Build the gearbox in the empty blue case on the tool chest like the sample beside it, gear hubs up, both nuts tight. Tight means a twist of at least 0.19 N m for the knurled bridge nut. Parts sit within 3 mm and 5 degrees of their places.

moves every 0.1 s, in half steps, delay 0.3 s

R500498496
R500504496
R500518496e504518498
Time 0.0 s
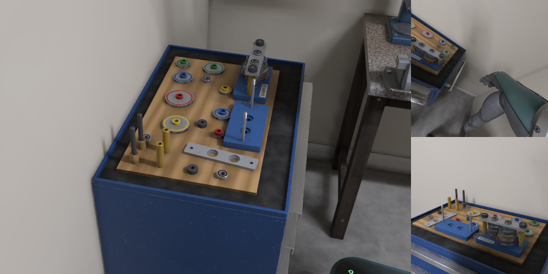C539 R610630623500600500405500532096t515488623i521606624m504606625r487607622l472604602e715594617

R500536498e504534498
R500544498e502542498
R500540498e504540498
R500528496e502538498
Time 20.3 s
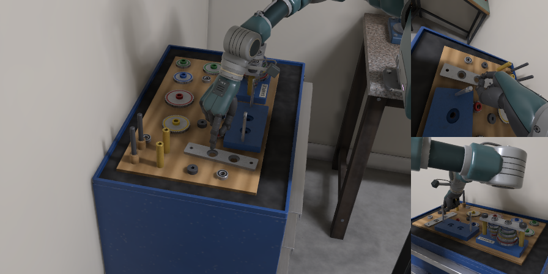C539 R518695500508599510439513422000t532578595i529610622m506540564r490538559l478538555e579627577

R504512498
R506522500
R504524500502500498500
R502518500
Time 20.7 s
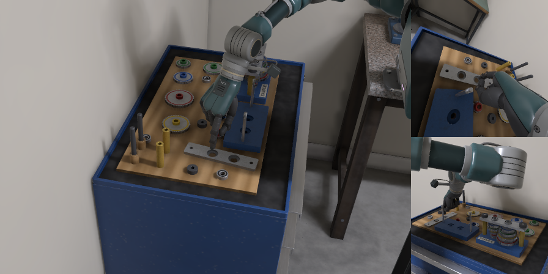C539 R519695500509599510438513423000t532578595i529610622m506540564r490538559l478538555e579627577

R502510496
R500504498
R492498503
R481498511
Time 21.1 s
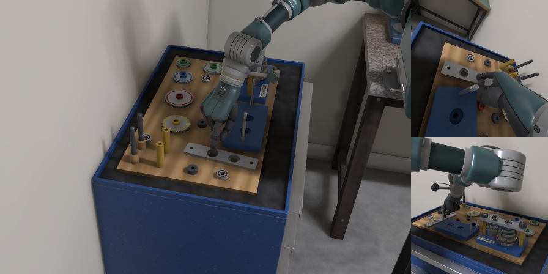C539 R519699501510599511438514423000t532578595i529610622m506540564r490538559l478538555e579629576

R475498512
R475500512
R473500514
R477498512
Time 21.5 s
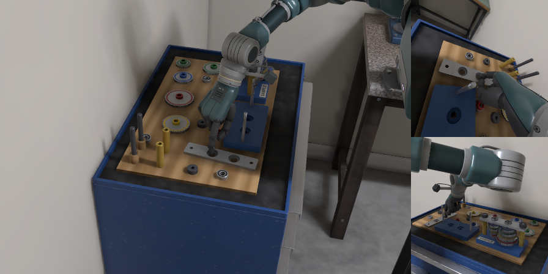C539 R517700502509599511438514423000t532578595i529610622m506540564r490538559l478538555e579629576

R485498507e494492498
Ri498501499
hold
R504500496500500500500i498501499
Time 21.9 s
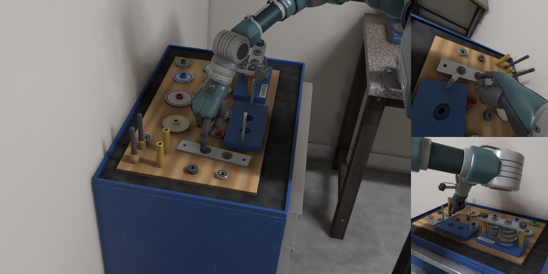C539 R512700505509599511438514423000t532578595i530610622m506540564r490538559l478538555e577629575

hold
R502500498i499500500
R502496498i500499501
R502478498
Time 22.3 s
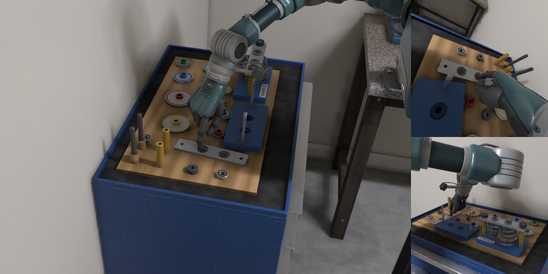C539 R511700505509599511438514423000t532578595i528610621m506540564r490538559l478538555e577628575

R502460496
R502452494i501500500
R505456492
R502472494
R502488496
